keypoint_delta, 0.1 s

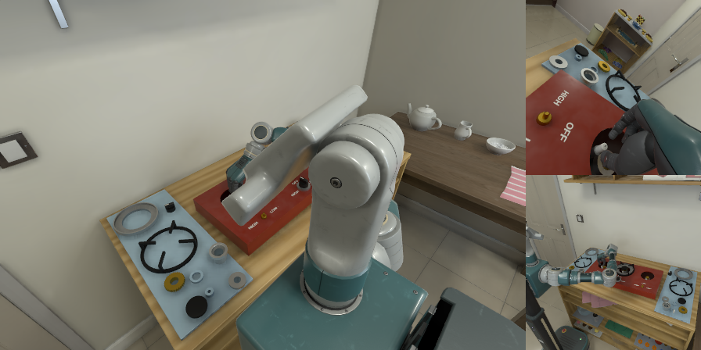R -96 604 673, -6 100 -4, -76 -7 -65, 9, tips 15 30 125, 15 64 126, 6 44 73, -10 41 65, -21 39 59. Base. Camera 1558, -2 61 79, 100 4 0

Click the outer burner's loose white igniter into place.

R500500500496499498503500504t500501500i500499500m500500500r500499501l500500500 B500500500
